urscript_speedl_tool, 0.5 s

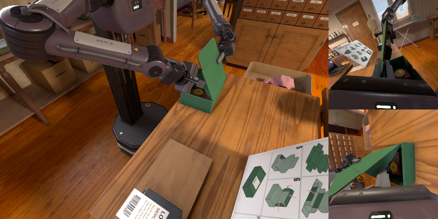R 125 421 572, 57 60 56, -31 79 -53, 0. L 225 398 688, -48 8 -87, -76 46 46, 10. Base. Camera 1324, -3 72 70, 100 4 0

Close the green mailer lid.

speedl(in_tool([-0.035, 0.039, 0.024, 0.00, 0.00, 0.00]), a=5) # right
rq_move(255) # right
speedl(in_tool([-0.012, 0.061, 0.002, 0.06, -0.01, 0.57]), a=5) # left
rq_move(255) # left
set_base([0.000, 0.000, 0.000])
